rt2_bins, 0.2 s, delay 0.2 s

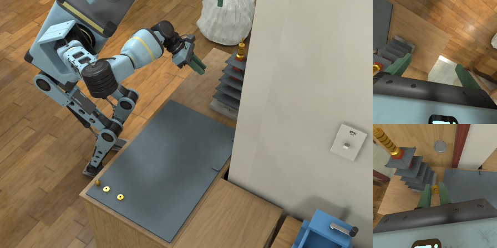R 570 -169 1017, 73 5 -68, 8 -100 0, 19. L 567 162 1130, 0 0 -100, 0 100 0, 110. Base. Camera 854 -1401 2143, -17 64 -75, 96 29 2

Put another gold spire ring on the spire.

0 150 153 155 128 128 105 233 128 128 128 128 128 128 0 128 128 128
